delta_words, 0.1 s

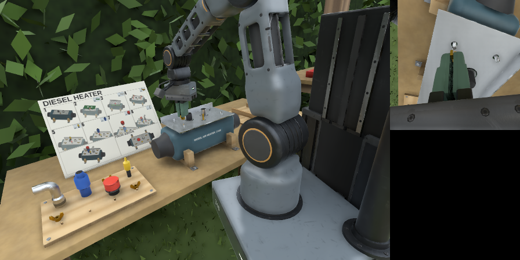R -62 245 726, 0 100 0, -91 0 42, 2. Base. Camera 429, -3 40 92, 100 8 0

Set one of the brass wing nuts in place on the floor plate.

R down 6 close 2 B500500500
